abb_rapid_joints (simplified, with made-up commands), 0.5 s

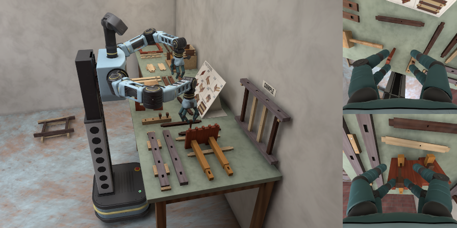R joints 103 60 -107 109 -93 89 -138, 457 -295 169, 1 -17 -99, 99 10 -1, 52, tips 18 -34 131, 19 34 131, -19 14 129, -19 -15 130. L joints 110 24 -95 91 -73 100 -7, 459 79 292, -3 12 -99, 28 -95 -12, 42, tips 19 29 131, 19 -29 131, -19 -29 131, -19 29 131. Torso joints 714. Base. Camera 115 -1537 1010, 16 83 -53, 98 -19 0
T_ROB_R: MoveAbsJ [102.6,60.4,-107.3,109.2,-93.2,88.7,-137.7], v10, fine, tool0;
T_ROB_R: g_MoveTo 51.8;
T_ROB_R: Set_thumb [18.5,-34.2,131.0];
T_ROB_R: Set_index [18.6,33.8,130.9];
T_ROB_R: Set_middle [-18.6,14.0,129.3];
T_ROB_R: Set_ring [-18.6,-14.8,129.8];
T_ROB_L: MoveAbsJ [109.9,23.8,-95.2,90.6,-72.9,99.7,-7.3], v10, fine, tool0;
T_ROB_L: g_MoveTo 41.7;
T_ROB_L: Set_thumb [18.6,29.1,131.3];
T_ROB_L: Set_index [18.6,-28.9,130.7];
T_ROB_L: Set_middle [-18.6,-29.0,131.2];
T_ROB_L: Set_ring [-18.6,28.8,130.8];
Set_torso [713.6];
Set_base [0.0,0.0,0.0];

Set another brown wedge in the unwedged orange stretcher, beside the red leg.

T_ROB_R: MoveAbsJ [98.0,60.8,-110.3,106.5,-98.1,82.5,-139.4], v100, fine, tool0;
T_ROB_R: g_MoveTo 52.2;
T_ROB_R: Set_thumb [18.5,-34.4,131.0];
T_ROB_R: Set_index [18.6,34.1,131.0];
T_ROB_R: Set_middle [-18.6,-1.8,122.4];
T_ROB_R: Set_ring [-18.6,0.8,123.0];
T_ROB_L: g_MoveTo 42.1;
T_ROB_L: Set_index [18.6,-28.9,130.8];
T_ROB_L: Set_middle [-18.6,-29.3,131.2];
T_ROB_L: Set_ring [-18.6,29.1,130.7];
Set_base [0.0,-0.1,0.0];
